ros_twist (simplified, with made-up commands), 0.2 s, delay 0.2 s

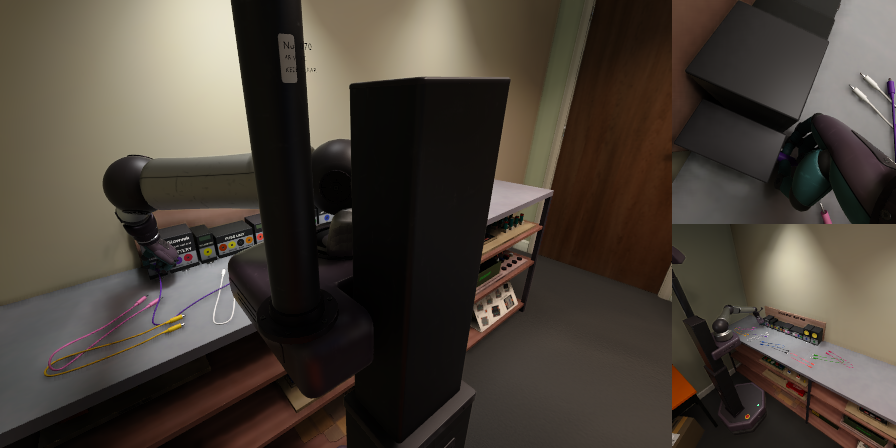R 704 260 31, 31 44 -84, -2 -88 -47, 0, tips 16 37 105, 18 57 108, 6 45 62, -10 44 56, -22 42 51. Base. Camera -311 278 515, 76 -53 -38, -58 -81 -3

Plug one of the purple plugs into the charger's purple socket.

twist: {linear: {x: 0.000, y: 0.000, z: 0.000}, angular: {x: 0.00, y: 0.00, z: 0.00}}
gripper: {position: 0.005}
thumb: {thumb_x: -0.002, thumb_y: -0.022, thumb_z: 0.006}
index: {index_x: -0.005, index_y: 0.020, index_z: 0.001}
middle: {middle_x: 0.000, middle_y: 0.000, middle_z: 0.000}
ring: {ring_x: 0.000, ring_y: 0.000, ring_z: 0.000}
little: {little_x: 0.000, little_y: 0.000, little_z: 0.000}
cmd_vel: {linear: {x: 0.000, y: 0.000}, angular: {z: 0.00}}
